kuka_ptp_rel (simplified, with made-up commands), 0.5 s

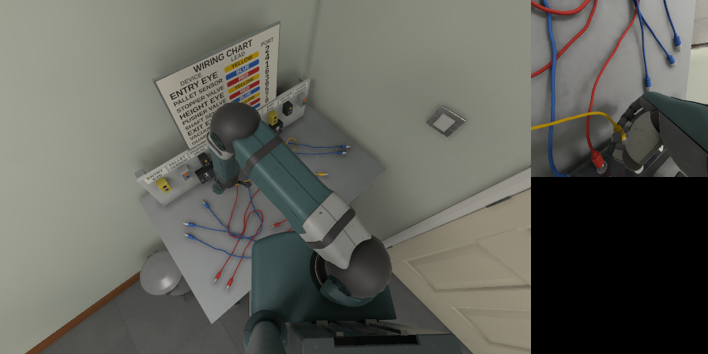R joints -43 65 104 -18 -107, 477 342 51, 79 -5 -61, -46 62 -64, 3, tips 17 33 107, 18 58 108, 7 45 63. Torso joints 859. Camera 5 172 941, 47 -1 -88, -2 -100 0

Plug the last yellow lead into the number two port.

GRIP(0.0)
